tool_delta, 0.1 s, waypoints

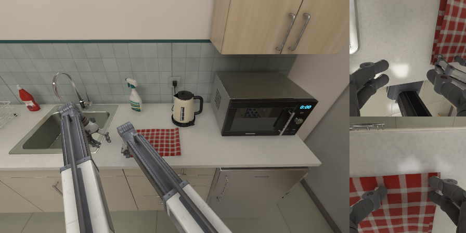R -238 741 566, -5 97 22, -100 -4 -5, 59, tips 0 -39 145, 12 37 146, -12 37 146. L -404 664 579, 37 93 0, 93 -37 6, 54, tips 0 36 145, 12 -35 146, -12 -35 146. Camera 763, 0 63 77, 100 0 0

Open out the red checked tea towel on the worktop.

R500500502499500501502t500499500i500500500m500500500 L501499500500500500501t500500500i500499500m500499500
